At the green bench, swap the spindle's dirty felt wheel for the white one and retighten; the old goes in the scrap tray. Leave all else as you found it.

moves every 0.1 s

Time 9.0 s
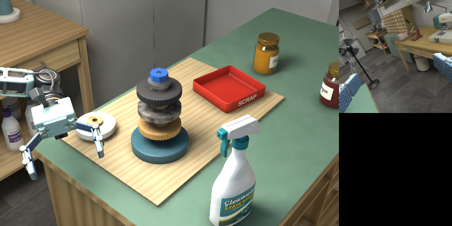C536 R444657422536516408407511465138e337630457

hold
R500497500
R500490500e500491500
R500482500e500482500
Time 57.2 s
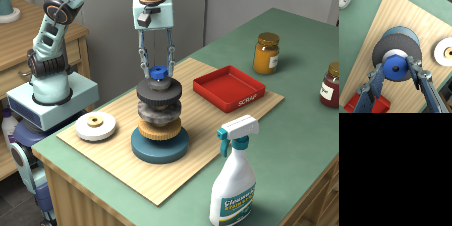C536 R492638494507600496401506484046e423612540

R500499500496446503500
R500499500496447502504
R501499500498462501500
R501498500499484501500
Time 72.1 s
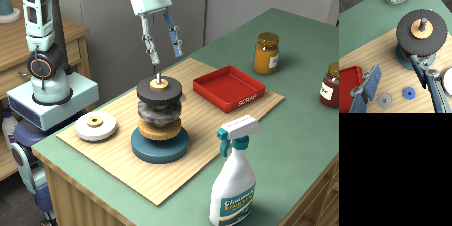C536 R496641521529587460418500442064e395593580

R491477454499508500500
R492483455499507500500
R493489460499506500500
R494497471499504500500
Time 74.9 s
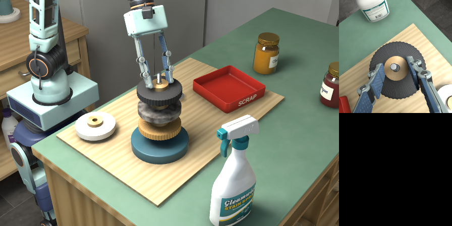C536 R492645495522587456411500454046e404594576

hold
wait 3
R500493500
R500485500
R500473500
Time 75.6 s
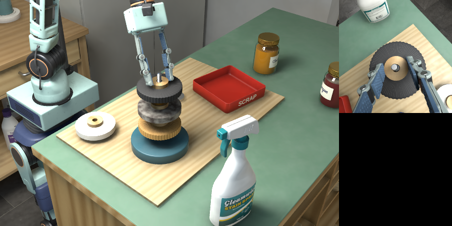C536 R492642495522587456411500454046e404594576

R500464500
R500459500
R502460502
R510467514499499499500
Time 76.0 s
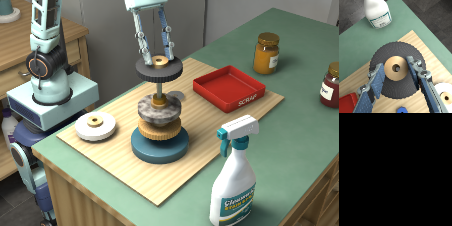C536 R492625495523587456411500454046e409595574

R520479527499497499500
R526495535499496500500
R528509537500496500500
R526522536500495500500
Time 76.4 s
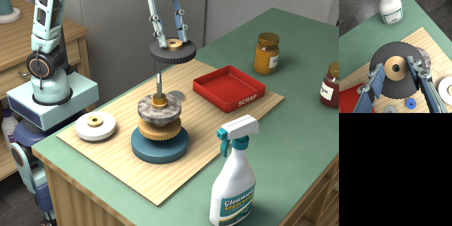C536 R502622509525586456414500450046e412596576

R523530533500494500500
R519537528501494500500
R517541523501494499500
R513545518501494499500
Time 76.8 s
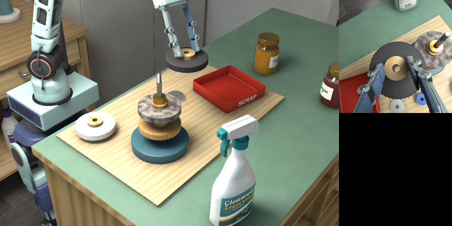C536 R511638522529586459418500443046e409595579

R510546516500494500500
R508548512500494500500
R507548509501494500500
R505548507501495500500
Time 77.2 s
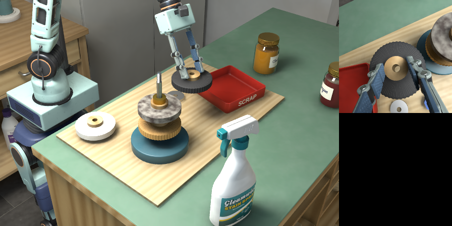C536 R515657527532586461423500436046e408595580

R504549506500495500500e507501503
R502546504500495500500
R501541503500496500500
R500531500
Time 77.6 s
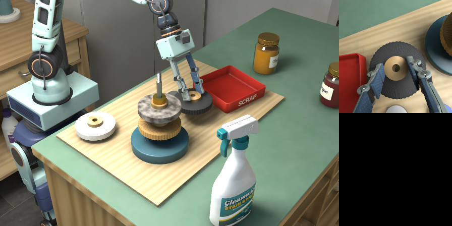C536 R516680529535586464428500430046e411595580

R500522500500499500500
R499515501
R499511500500499501518
R500505500
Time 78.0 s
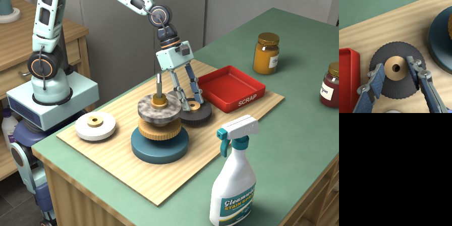C536 R516688529535586464429500429047e413596580

R500501500500500500500
hold
hold
hold
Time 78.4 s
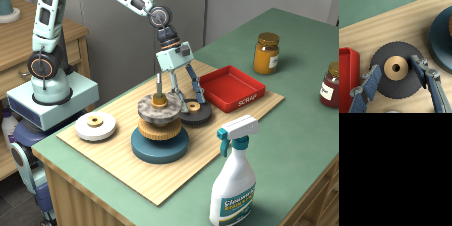C536 R516688529535586464429500429065e413596580

R500493500
R500483500500501500500
R499471499500502500500
R498463497500503500500
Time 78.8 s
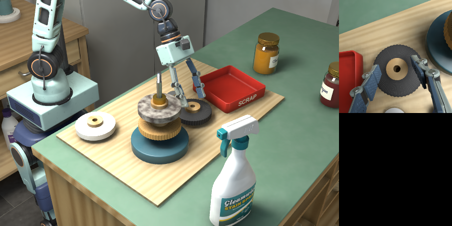C536 R516681529535586464428500430065e411595580

R496456494500505500500
R494451492500506500488
R491450488500506500500
R488452484500506500500
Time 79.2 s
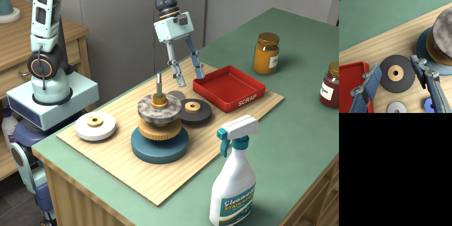C536 R513660526532586461423500436059e407594580

R486455480500507500500
R484457477500507500500
R481460474500506500500
R478462470500507500500
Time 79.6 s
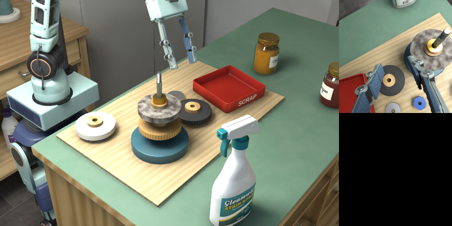C536 R506641516528587459417500444053e406594579

R476467466500507500500
R476475465500506501500
R476485465499505501500
R478495469499504500500
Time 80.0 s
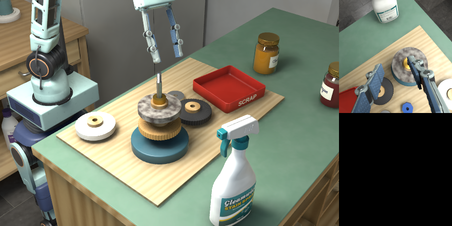C536 R497630502524587457413500451053e407595576

R484505479
R493511491500502500500
R499508498
hold
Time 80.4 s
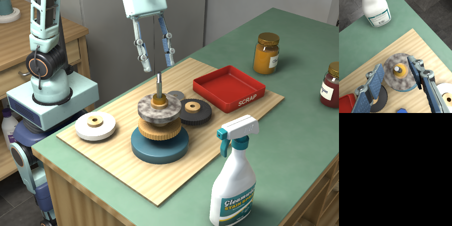C536 R492633495523587456411500454053e406594575

hold
R500506500
R500513500
R501522500
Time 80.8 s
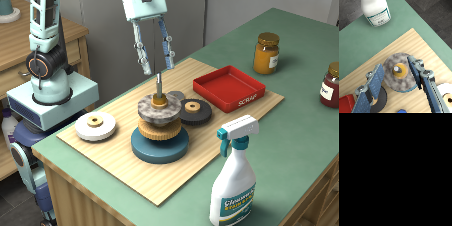C536 R492635495523587456411500455053e405594575

R501528500
R501533500
R500533500
R500528500
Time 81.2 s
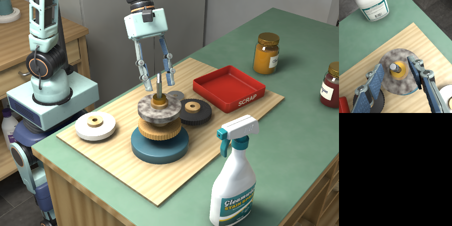C536 R492649495523587456411500455053e404594576

R500520501
R500515501
R499511500
hold
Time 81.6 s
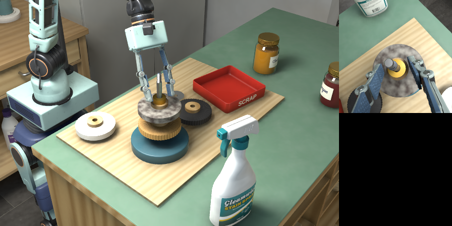C536 R492656495523587456411500455053e403594576

R500501500
R500500500500500500476
hold
hold
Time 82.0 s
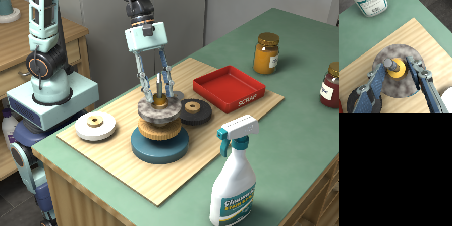C536 R492657495523587455411500455043e403594576

hold
hold
hold
R500500500500500500494
